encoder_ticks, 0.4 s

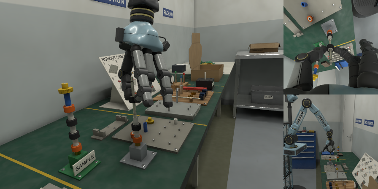R joints -1 21 16 127 16 31 -169, 541 199 954, -1 25 -97, -99 15 5, 21, tips 0 -25 176, 30 97 176, 0 20 177, -30 103 174. Torso joints 491. Camera 184 495 1079, 72 -64 -27, -68 -73 -7
2037,2286,2232,3490,2235,2398,122,21,0,-25,176,30,97,176,0,20,177,-30,103,174,491

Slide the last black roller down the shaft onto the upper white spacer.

2203,2338,2389,3513,2230,2330,88,6,0,-17,173,30,97,176,0,10,174,-30,108,170,492
